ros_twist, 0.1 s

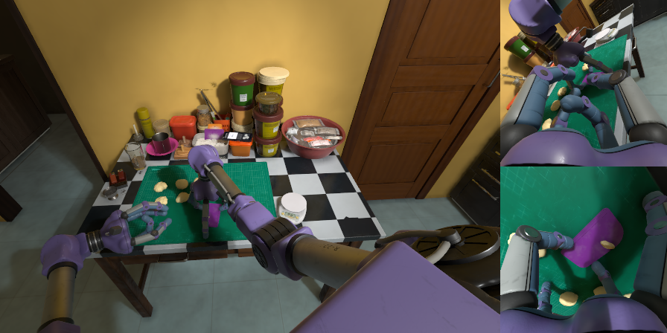R 700 -279 12, 0 0 -100, 61 79 0, 55, tips 0 -38 169, 128 0 170, 0 37 168, -130 0 168. L 660 -92 133, 0 -98 -18, -99 -3 14, 25, tips 0 22 179, 35 0 179, 0 -23 180, 26 0 114. Camera 90 -48 779, 63 -43 -65, -57 -82 0

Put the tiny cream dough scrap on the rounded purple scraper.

right_twist: {linear: {x: 0.002, y: 0.003, z: 0.022}, angular: {x: 0.00, y: 0.00, z: 0.00}}
right_gripper: {position: 0.057}
right_thumb: {thumb_x: 0.000, thumb_y: -0.025, thumb_z: 0.020}
right_index: {index_x: 0.000, index_y: 0.000, index_z: 0.000}
right_middle: {middle_x: 0.000, middle_y: 0.036, middle_z: 0.035}
right_ring: {ring_x: 0.010, ring_y: 0.000, ring_z: 0.007}
left_twist: {linear: {x: 0.000, y: 0.000, z: 0.000}, angular: {x: 0.00, y: 0.00, z: 0.00}}
left_gripper: {position: 0.025}
left_thumb: {thumb_x: 0.000, thumb_y: 0.000, thumb_z: 0.000}
left_index: {index_x: 0.000, index_y: 0.000, index_z: 0.000}
left_middle: {middle_x: 0.000, middle_y: 0.000, middle_z: 0.000}
left_ring: {ring_x: 0.000, ring_y: 0.000, ring_z: 0.000}
